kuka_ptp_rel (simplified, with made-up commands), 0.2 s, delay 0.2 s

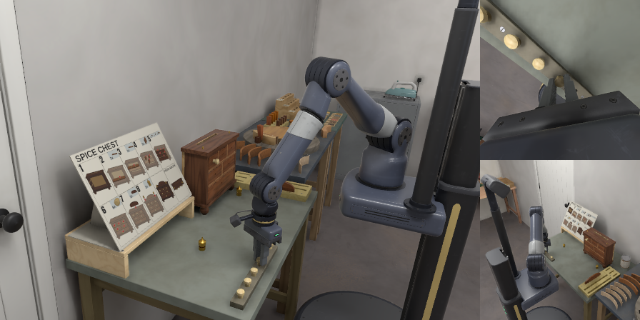R joints -55 64 80 0 37 -5, 342 402 40, 0 0 -100, 87 -50 0, 18. Torso joints 537. Base. Camera 75 1302 685, 34 -88 -35, -92 -38 5

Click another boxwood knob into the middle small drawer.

PTP_REL {A1 2.76, A2 -4.15, A3 6.21, A4 0.61, A5 -6.73, A6 0.58}
GRIP(8.9)
